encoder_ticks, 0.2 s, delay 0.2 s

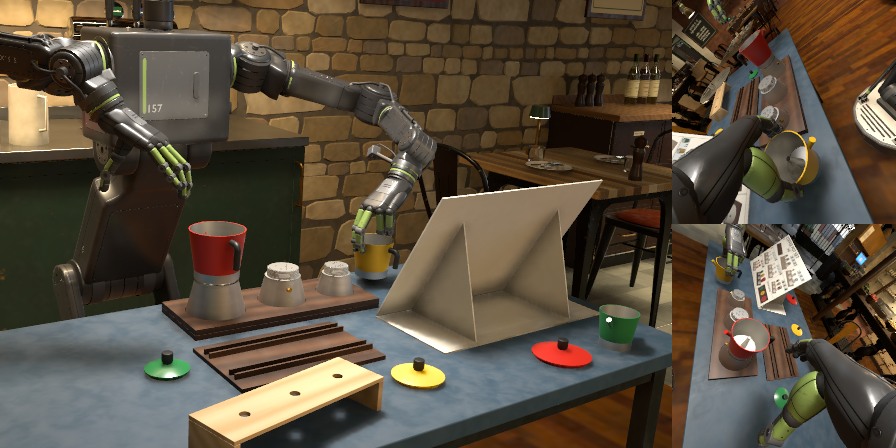R joints 118 66 -118 107 110 -49 -17, 474 -249 253, 0 0 -100, 64 77 0, 96, tips 15 -20 119, 21 113 120, 4 114 121, -13 114 118, -28 110 99. L joints 60 63 -72 90 110 -62 -65, 457 278 88, 0 0 -100, -18 98 0, 75, tips 15 -3 124, 24 -93 125, 6 -93 125, -10 -42 56, -22 -42 51. Torso joints 473. Base. Camera 1705 -847 567, -75 61 -26, 62 78 6
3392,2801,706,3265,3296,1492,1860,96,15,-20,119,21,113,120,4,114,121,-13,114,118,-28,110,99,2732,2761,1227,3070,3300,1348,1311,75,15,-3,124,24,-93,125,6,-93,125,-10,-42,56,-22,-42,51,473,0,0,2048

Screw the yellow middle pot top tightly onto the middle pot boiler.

3392,2801,705,3264,3296,1493,1859,96,15,-20,119,21,113,120,4,114,121,-13,114,118,-28,111,98,2817,2742,1219,3226,3135,1403,1724,60,17,-36,121,23,-75,125,6,-78,124,-10,-42,56,-21,-41,52,473,0,0,2048
